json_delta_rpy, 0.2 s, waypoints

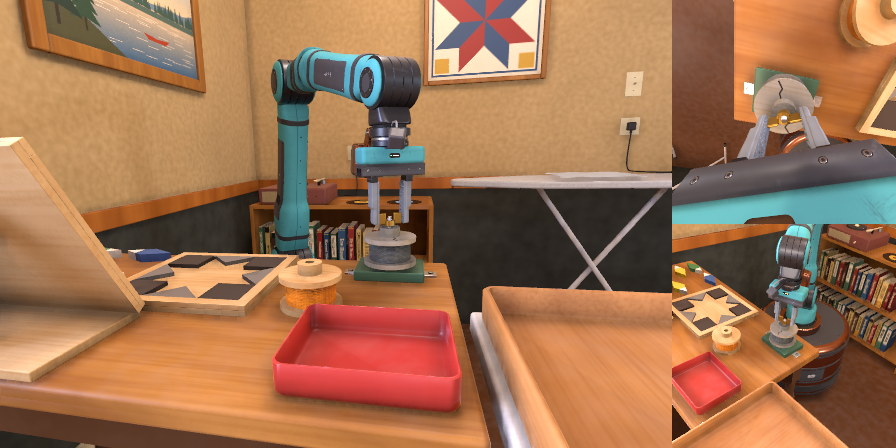R 670 251 906, 0 0 -100, 21 -98 0, 43. Camera 1331 155 1023, -98 0 -19, 1 100 -3

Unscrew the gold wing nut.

{"arm": {"position": {"x": -0.5, "y": -0.3, "z": -0.6}, "rotation": {"roll": 0.0, "pitch": 0.1, "yaw": -0.1}, "grip": 0.49}}
